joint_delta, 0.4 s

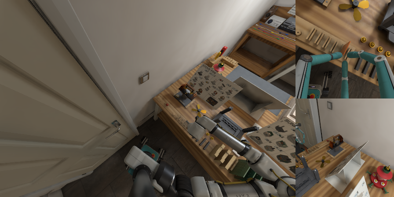R joints 125 52 -115 132 -102 79 9, 460 -186 137, 41 -11 -90, -32 -95 -3, 15, tips 0 -14 199, 12 6 200, -12 7 200. Torso joints 290. Base. Camera 105 27 996, 39 26 -88, 54 -84 -1

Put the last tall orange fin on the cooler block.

R468500485485461481498501t500500500i500500500m500500500 B500500500
